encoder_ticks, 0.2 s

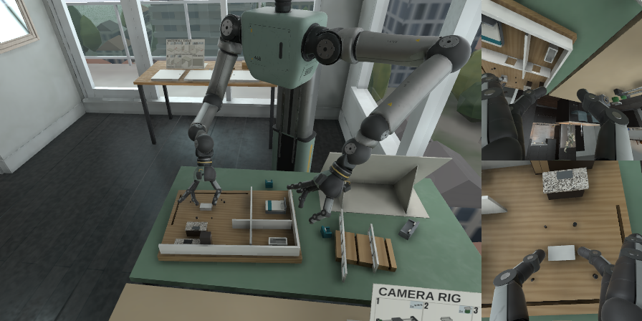R joints 18 11 -37 87 -37 -55 128, 562 27 65, 41 35 -84, 64 -77 -1, 52, tips 0 -36 145, 23 99 133, 0 34 147, -23 98 133. L joints 2 98 -34 116 -24 0 -10, 476 429 217, 49 -27 -83, 49 87 0, 48, tips 0 34 145, 23 -99 133, 0 -32 146, -23 -100 131. Torso joints 930. Base. Camera 1057 698 868, -59 -55 -59, -67 74 -3
2256,2176,1627,3038,1630,1422,3500,52,0,-36,145,23,99,133,0,34,147,-23,98,133,2073,3168,1659,3363,1778,2047,1936,48,0,34,145,23,-99,133,0,-32,146,-23,-100,131,930,0,0,2048

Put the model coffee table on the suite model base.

2263,2180,1622,3040,1619,1422,3518,57,0,-38,145,23,102,129,0,37,146,-23,104,127,2073,3167,1660,3362,1777,2047,1936,49,0,34,144,23,-103,129,0,-32,146,-23,-103,129,930,0,0,2048
